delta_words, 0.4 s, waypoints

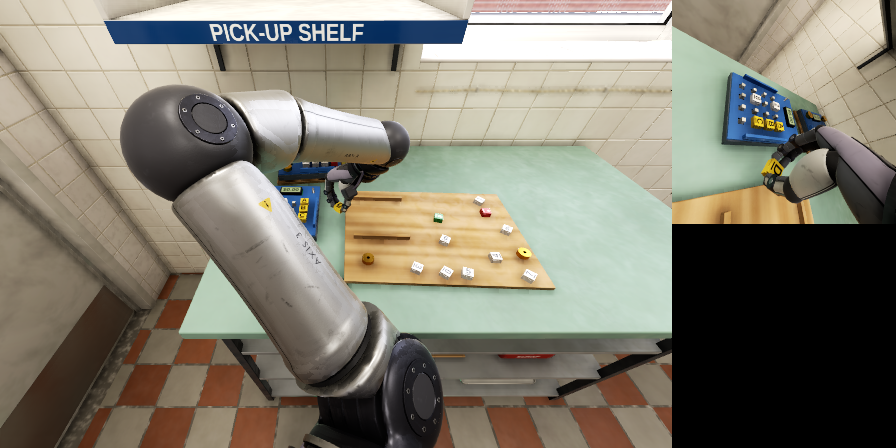R 7 380 447, 1 100 0, -69 1 72, 16, tips 13 24 104, 20 52 105, 6 53 105, -8 35 47. Base. Head -67 45. Camera 464, 0 70 71, 100 0 0

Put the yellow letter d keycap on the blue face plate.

R left 75 down 5 near 15 ccw 38 close 15t501510497i499494498m500495498r500499501 B500500500 E502500
